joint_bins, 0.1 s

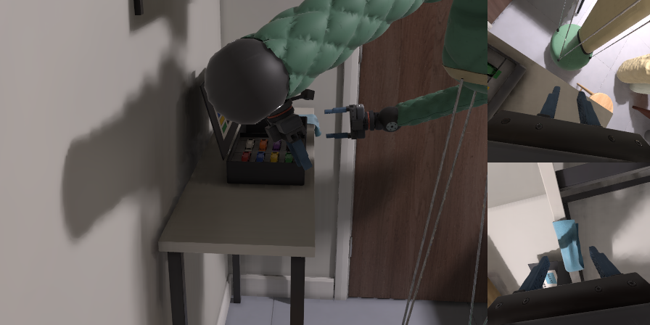R joints 7 47 -40 92 20 17 -69, 725 -291 -10, 80 59 -9, -8 -5 -100, 76. L joints 18 71 -51 131 -101 80 -70, 386 307 105, -34 -24 -91, -83 54 16, 34. Torso joints 886. Base. Camera -383 1341 593, 63 -69 -35, -74 -67 -2

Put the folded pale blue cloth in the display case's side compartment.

131 126 126 126 128 128 130 176 128 128 128 128 128 128 128 78 128 128 128 128
